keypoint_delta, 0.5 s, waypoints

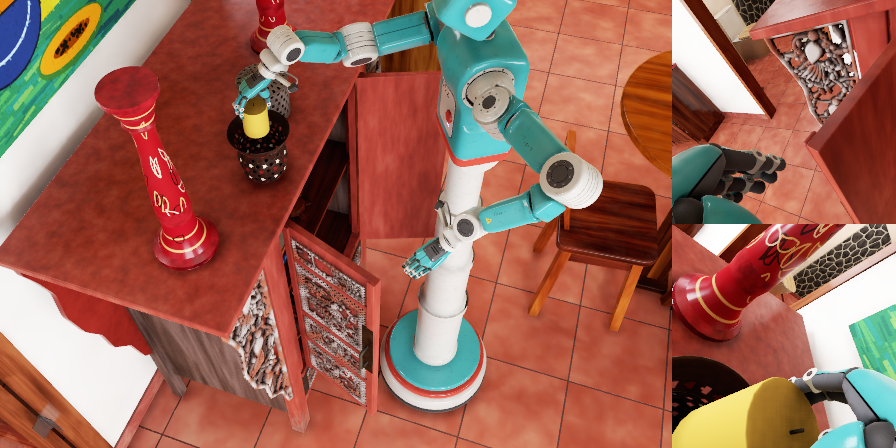R -214 991 1036, -8 100 0, -90 -7 -42, 49, tips 10 2 82, 16 61 83, 4 61 83, -6 28 37, -14 27 33. L 131 1156 758, -13 92 37, 82 -11 56, 63, tips 10 8 81, 14 -69 82, 3 -70 83, -8 -70 80, -19 -69 68. Camera 2014, -3 81 59, 100 4 0

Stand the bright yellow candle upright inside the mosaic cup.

R499582499486498494514500507t504544485i498473496m500477495r500500500l500500500 L500500500
